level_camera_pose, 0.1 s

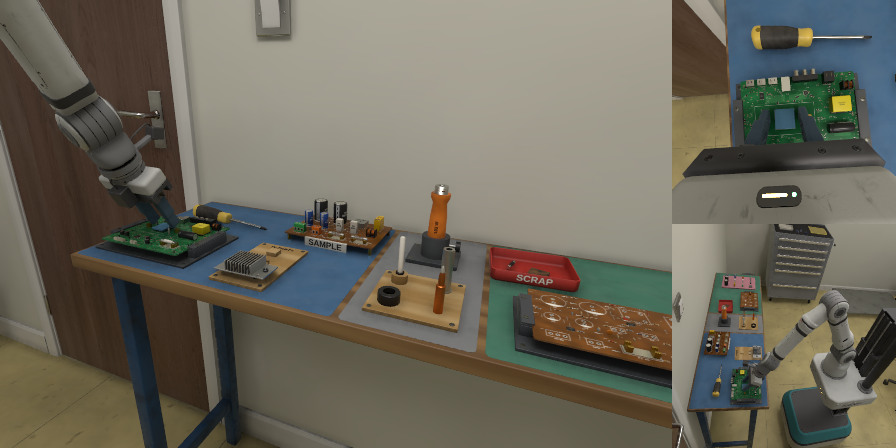R -338 248 714, 18 86 47, 92 1 -38, 40. Base. Camera 294, 1 33 94, 100 -2 0
R415562429518586547592501462040 B500500500

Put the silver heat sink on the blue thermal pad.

R419557425519585549592502462058
